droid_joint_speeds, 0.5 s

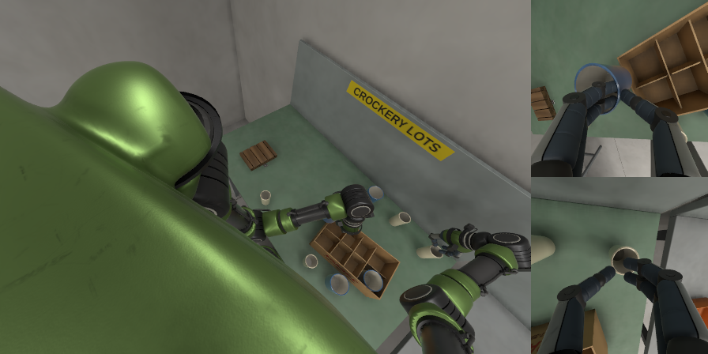R joints 19 34 59 28 -94 72, 668 -390 132, 13 -22 -97, -4 -97 22, 11, tips 0 -14 146, 12 14 146, -12 13 147. L joints -36 4 115 21 -108 99, 428 -18 207, 31 20 -93, -49 -81 -33, 0, tips 0 9 144, 12 -9 147, -12 -9 146. Torso joints 793. Base. Camera 79 45 921, 33 34 -88, 72 -70 0

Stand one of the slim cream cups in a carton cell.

[0.00, 0.00, 0.01, 0.00, 0.00, 0.00, 0.92, 0.000, 0.000, 0.000, 0.000, 0.000, 0.000, 0.000, 0.000, 0.000, -0.11, 0.10, -0.12, -0.02, -0.01, -0.07, 1.00, 0.000, 0.000, 0.000, 0.000, 0.003, -0.004, 0.000, 0.000, 0.000, 0.000, 0.000, 0.000, 0.000]
